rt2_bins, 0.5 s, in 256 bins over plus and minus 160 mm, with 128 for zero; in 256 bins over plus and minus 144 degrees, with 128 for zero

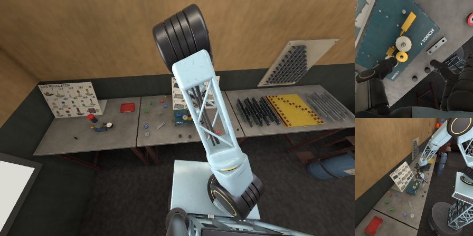R 563 118 966, 0 0 -100, -71 -70 0, 85, tips 0 -55 176, 30 124 157, 0 54 178, -30 121 161. Base. Camera 11 208 1771, 56 4 -83, 7 -100 0

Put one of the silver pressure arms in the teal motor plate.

0 101 80 108 128 128 159 98 128 126 128 128 128 128 128 128 128 128 129 128 128 128 128
